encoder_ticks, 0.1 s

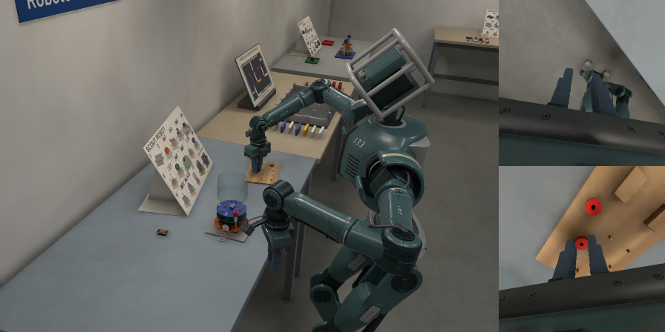R joints 99 66 -121 97 -89 67 75, 443 -386 878, 0 -1 -100, -70 -71 1, 18. L joints 120 83 -114 119 -84 94 53, 357 380 1023, 0 0 -100, 30 -95 0, 27. Torso joints 415. Base. Camera 379 1327 1819, 5 -88 -48, -100 -7 4
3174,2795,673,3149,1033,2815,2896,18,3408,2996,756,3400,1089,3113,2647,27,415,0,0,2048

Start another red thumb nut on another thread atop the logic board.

3199,2807,686,3163,1041,2849,2895,0,3409,2997,756,3401,1089,3113,2647,27,416,0,0,2048
